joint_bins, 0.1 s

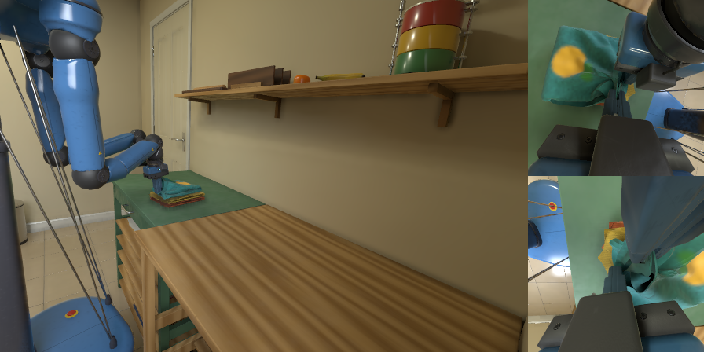R joints -27 -2 114 0 -105 -68, 398 -52 58, 11 5 -99, 99 9 11, 0. L joints -11 -2 115 37 -97 -64, 420 13 112, 8 -62 -78, -100 -9 -3, 3. Torso joints 697. Base. Camera -145 -1106 397, 76 61 -21, 64 -77 8

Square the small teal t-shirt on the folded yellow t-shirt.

126 123 136 125 131 126 0 126 129 127 126 128 130 0 128 128 128 128
